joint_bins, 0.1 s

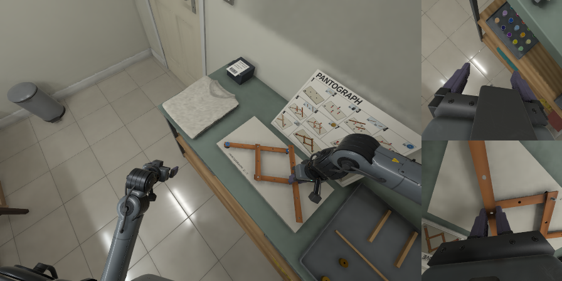R joints 95 54 -113 111 -70 -4 139, 428 -291 73, 0 1 -100, -12 99 1, 21. L joints -27 -1 3 132 -3 -77 0, 369 260 16, 47 2 -88, 1 -100 -2, 94. Torso joints 427. Base. Camera 220 14 719, 42 10 -90, 23 -97 0

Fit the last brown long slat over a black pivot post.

127 128 128 127 129 127 128 0 128 128 128 128 128 128 128 255 128 128 128 128
